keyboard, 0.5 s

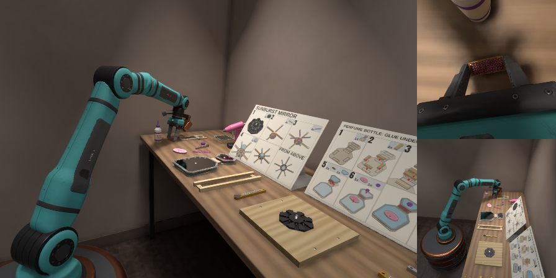R -203 389 1380, -20 96 -17, -66 0 76, 62. Base. Camera 408, 1 27 96, 100 -6 0

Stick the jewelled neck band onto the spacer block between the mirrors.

> d38 r58 s49 e1 x10
